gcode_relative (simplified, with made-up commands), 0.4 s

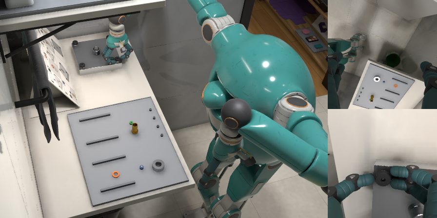R 327 -503 35, 0 0 -100, 100 2 0, 24, tips 0 -21 129, 12 20 131, -12 20 131. L 339 320 319, -1 0 -100, 96 26 -1, 126, tips 0 75 145, 12 -74 147, -12 -74 147. Base. Camera 849 885 1350, -33 -59 -74, -90 42 6

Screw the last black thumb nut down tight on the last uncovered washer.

T1 G91 G1 X-0.2 Y0.4 Z0.2 A0.4 B0.3 C0.2 S17.6
T1 M100 (thumb) 0.0 3.9 -0.1
T1 M100 (index) 0.0 -5.0 0.1
T1 M100 (middle) 0.0 -4.9 -0.1
